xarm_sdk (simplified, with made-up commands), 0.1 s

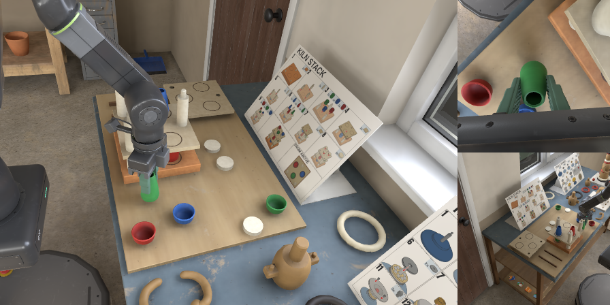R 425 -18 82, 0 0 -100, 48 88 0, 34. Base. Camera 386 -615 724, 27 70 -66, 96 -25 13
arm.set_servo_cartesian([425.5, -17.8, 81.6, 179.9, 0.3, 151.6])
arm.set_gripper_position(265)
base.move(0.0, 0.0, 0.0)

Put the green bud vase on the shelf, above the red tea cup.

arm.set_servo_cartesian([428.9, -11.8, 120.7, 179.9, 0.3, 151.6])
arm.set_gripper_position(222)
base.move(-0.1, 0.0, 0.0)
